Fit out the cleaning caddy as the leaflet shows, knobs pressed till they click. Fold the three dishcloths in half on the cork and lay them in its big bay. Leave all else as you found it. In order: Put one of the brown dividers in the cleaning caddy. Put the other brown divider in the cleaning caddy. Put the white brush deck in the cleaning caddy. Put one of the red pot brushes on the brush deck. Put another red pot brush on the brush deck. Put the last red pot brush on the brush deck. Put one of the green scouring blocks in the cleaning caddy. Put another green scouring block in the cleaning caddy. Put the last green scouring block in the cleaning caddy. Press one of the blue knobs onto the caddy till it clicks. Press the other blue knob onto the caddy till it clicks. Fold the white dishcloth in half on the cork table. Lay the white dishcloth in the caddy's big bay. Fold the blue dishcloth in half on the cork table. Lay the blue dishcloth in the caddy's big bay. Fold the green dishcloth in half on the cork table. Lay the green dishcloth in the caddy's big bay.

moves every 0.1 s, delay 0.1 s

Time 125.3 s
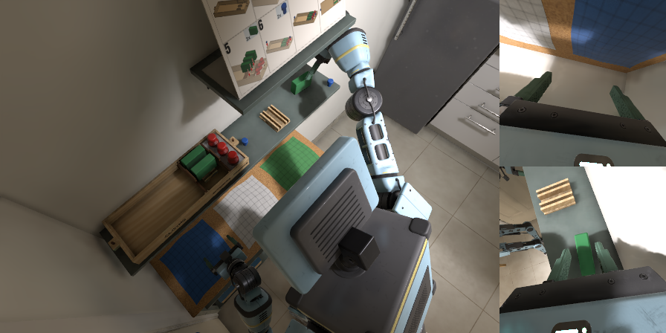C563 R541707451455582466440500580046e588688401 L456781302442557558429500429110e505797212

R500511500
R499512499
R499512499
R500511499500500500497
R500507500
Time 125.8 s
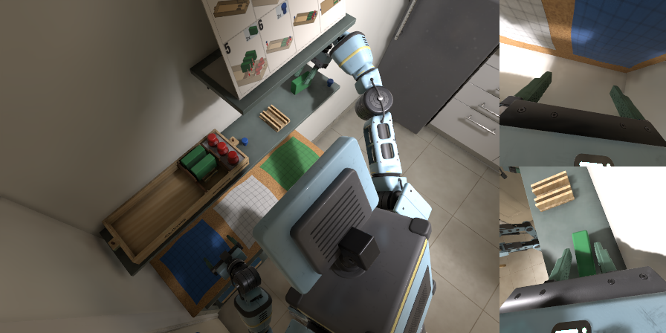C563 R541713451454582465440500580040e596691403 L456781303442557558429500429110e505797212

hold
hold
hold
R500500500500500500497
hold
R500500500500500500497
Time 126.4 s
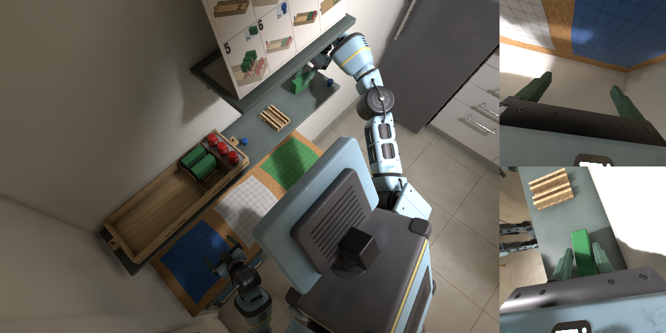C563 R541714451454582465440500580037e596691403 L456781303442557558429500429110e505797212

hold
R500500500500500500497
hold
R500500500500500500497
hold
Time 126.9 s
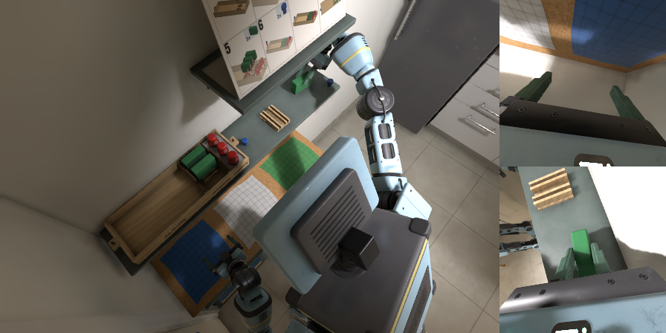C563 R541714451454582465440500580030e596691403 L456781303442557558429500429110e505797212

R500500500500500500497
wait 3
R500493498
R500486495
R499487486500498500500
R499491476500497500500
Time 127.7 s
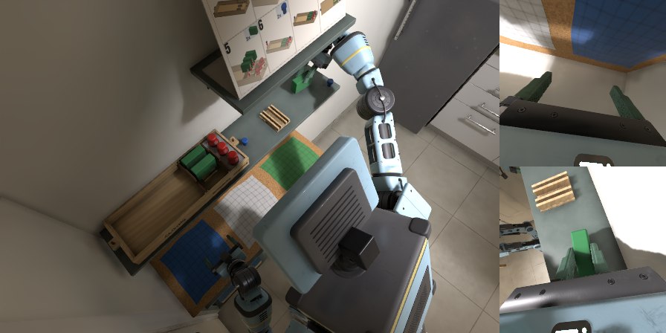C563 R541710449455582465440500580029e598690402 L456781303442557558429500429110e505797212

R501494472500497500500
R501493466500496500500e531511501
R499492457499495500500e528517502
R499490451500494500500e525518501
R500489449500494501500e518515502
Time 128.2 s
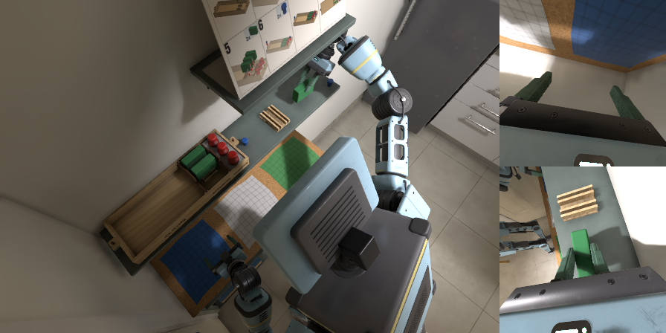C563 R540706430457582462434500575029e615695403 L456781303442557558429500429110e505797212

R493491452499495500500
R479494456
R469496459
R466496460
R467496461
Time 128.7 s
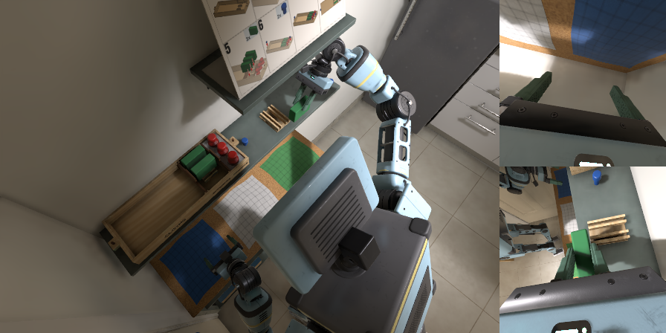C563 R531702406460582460430500571029e614696404 L456781303442557558429500429110e505797212

R468496461500500501500
R468497461
R467497461
R467497461
R467496460
